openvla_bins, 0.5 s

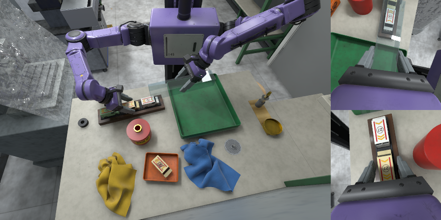R -172 -22 745, 59 26 77, 26 83 -48, 60. L 72 -122 705, -55 54 63, -26 -83 48, 62. Base. Camera 683, -2 -50 -87

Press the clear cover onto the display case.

111 117 101 128 128 128 164 125 128 128 128 128 128 141 128 128 128
